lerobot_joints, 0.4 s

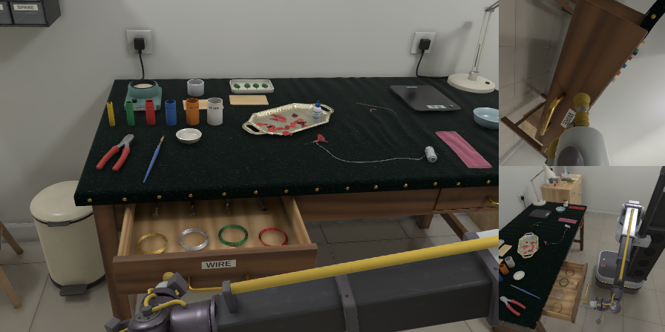R joints -84 75 173 161 -70 -84 -27, 311 769 65, 93 -8 -36, 33 62 71, 40. Torso joints 483. Camera -287 722 695, 84 -14 -53, -14 -99 4
{"j1.pos": -84.0, "j2.pos": 75.2, "j3.pos": 173.1, "j4.pos": 161.4, "j5.pos": -69.6, "j6.pos": -83.6, "j7.pos": -26.5, "grip.pos": 100, "t1.pos": 483.0}

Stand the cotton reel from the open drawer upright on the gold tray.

{"j1.pos": -81.2, "j2.pos": 81.4, "j3.pos": 159.3, "j4.pos": 147.9, "j5.pos": -50.7, "j6.pos": -83.8, "j7.pos": -30.6, "grip.pos": 100, "t1.pos": 483.0}
